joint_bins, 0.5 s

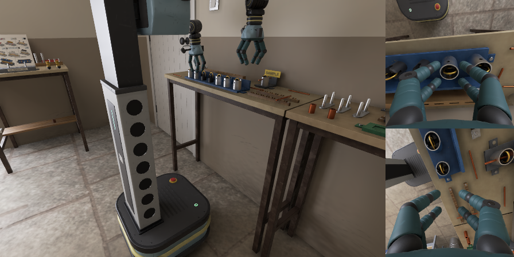R joints 116 50 -125 125 -84 69 -92, 384 -173 961, 0 1 -100, 94 -33 -1, 32, tips 19 -24 131, 19 24 131, -19 24 131, -19 -24 131. L joints 84 61 -107 125 -110 72 152, 386 207 882, 8 -1 -100, 10 100 0, 33, tips 19 25 131, 19 -25 131, -19 -25 131, -19 25 131. Torso joints 729. Base. Camera -314 -755 1063, 51 74 -43, 82 -57 -1

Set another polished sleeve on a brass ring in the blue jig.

128 128 128 128 128 128 128 73 128 128 128 128 128 128 128 128 128 128 128 128 137 137 142 85 158 131 52 76 128 128 128 128 128 128 128 128 128 128 128 128 128 128 128 128
